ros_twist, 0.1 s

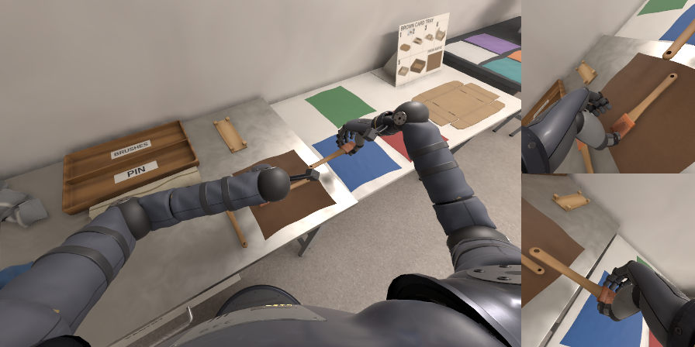R 550 -375 956, 0 0 -100, 92 38 0, 31, tips 15 23 125, 21 69 126, 4 70 125, -12 69 122, -28 66 109. L 447 -78 922, 0 -1 -100, -100 -9 0, 48, tips 15 -15 125, 21 -78 125, 4 -78 125, -13 -79 122, -27 -81 109. Base. Head -9 54. Camera 122 -12 1470, 58 -9 -81, -15 -99 0

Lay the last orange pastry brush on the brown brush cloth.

right_twist: {linear: {x: -0.032, y: 0.085, z: -0.010}, angular: {x: 0.00, y: 0.00, z: 0.00}}
right_gripper: {position: 0.016}
right_thumb: {thumb_x: 0.000, thumb_y: 0.000, thumb_z: 0.000}
right_index: {index_x: 0.000, index_y: 0.000, index_z: 0.000}
right_middle: {middle_x: 0.000, middle_y: 0.000, middle_z: 0.000}
right_ring: {ring_x: 0.000, ring_y: 0.000, ring_z: 0.000}
right_little: {little_x: 0.000, little_y: 0.000, little_z: 0.000}
left_twist: {linear: {x: -0.002, y: 0.071, z: 0.007}, angular: {x: 0.00, y: 0.00, z: -0.62}}
left_gripper: {position: 0.048}
left_thumb: {thumb_x: 0.000, thumb_y: 0.000, thumb_z: 0.000}
left_index: {index_x: 0.000, index_y: 0.000, index_z: 0.000}
left_middle: {middle_x: 0.000, middle_y: 0.000, middle_z: 0.000}
left_ring: {ring_x: 0.000, ring_y: 0.000, ring_z: 0.000}
left_little: {little_x: 0.000, little_y: 0.000, little_z: 0.000}
cmd_vel: {linear: {x: 0.000, y: 0.000}, angular: {z: 0.00}}
head: {pan: 0.00, tilt: 0.00}
